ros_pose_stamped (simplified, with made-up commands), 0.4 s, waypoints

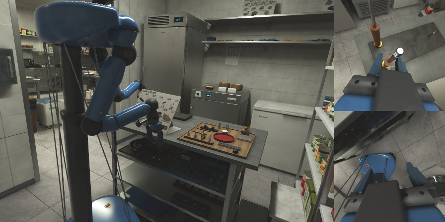R 269 -215 918, 15 0 -99, 8 -100 1, 94. L 649 476 997, 68 -8 -73, -12 -99 0, 38. Base. Camera -272 -1091 1383, 55 79 -26, 83 -56 5
right_pose: {position: {x: 0.2686, y: -0.2153, z: 0.9183}, orientation: {x: 0.996, y: 0.038, z: 0.075, w: 0.002}}
right_gripper: {position: 0.0940}
left_pose: {position: {x: 0.6486, y: 0.4761, z: 0.9969}, orientation: {x: 0.928, y: -0.057, z: 0.368, w: 0.020}}
left_gripper: {position: 0.0382}
base: {forward: 0.0000, left: 0.0000, turn_left: 0.000}

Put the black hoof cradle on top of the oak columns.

right_pose: {position: {x: 0.2687, y: -0.2151, z: 0.9183}, orientation: {x: 0.996, y: 0.038, z: 0.075, w: 0.002}}
left_pose: {position: {x: 0.6101, y: 0.4832, z: 1.0496}, orientation: {x: 0.930, y: -0.045, z: 0.364, w: 0.024}}
base: {forward: -0.0001, left: 0.0001, turn_left: 0.000}
